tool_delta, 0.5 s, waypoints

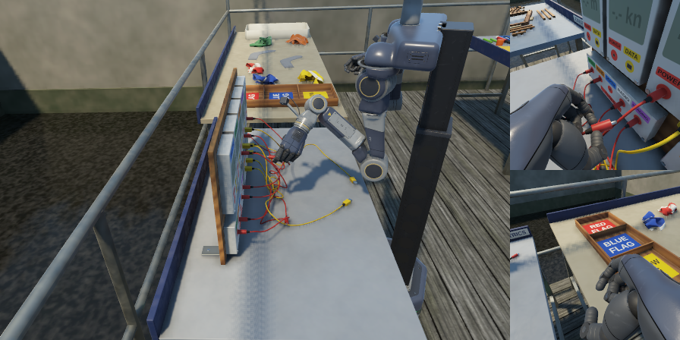R 469 565 1807, -46 79 -41, -69 -3 72, 15, tips 17 26 106, 17 68 108, 6 43 74, -10 40 66, -22 39 60. L 49 635 1086, -52 85 10, 23 3 97, 2, tips 19 -34 106, 19 -57 108, 7 -45 63, -10 -43 56, -22 -42 50. Base. Camera 809, -2 53 85, 100 3 0

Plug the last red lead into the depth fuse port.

R500500500t500500501i500500500m500500500r500500500l501501499 L446398552514500480498t501484491i503516489m500501500r500500500l500500501 B500500500
